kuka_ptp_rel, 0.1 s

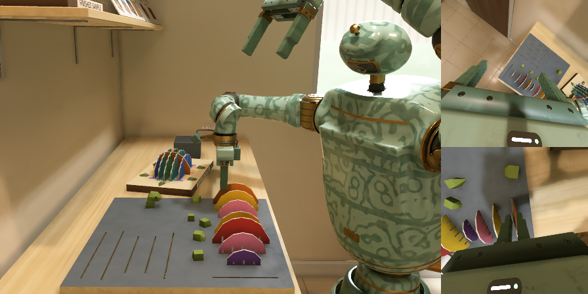R joints 101 63 -82 130 -128 115 53, 423 -254 79, 1 0 -100, -41 -91 -1, 11. L joints 154 22 -86 80 150 -129 106, 522 107 473, 53 0 -85, 0 -100 0, 110. Torso joints 198. Base. Camera 916 751 490, -42 -87 -26, -90 43 2

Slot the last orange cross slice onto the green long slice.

R: GRIP(0.3)
